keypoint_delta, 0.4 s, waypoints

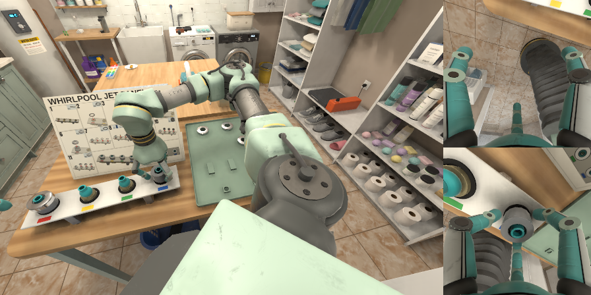R -204 465 345, 0 100 0, 92 0 39, 58, tips 0 -37 146, 32 18 147, -32 18 146. L -438 296 76, 0 100 0, 51 0 86, 142, tips 0 82 147, 71 -41 147, -71 -41 147. Base. Head -59 45. Camera 557, 0 71 71, 100 0 0

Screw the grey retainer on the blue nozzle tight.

R501500500560499457436500541t500501500i500500500m500500500 L500500500 B500500500
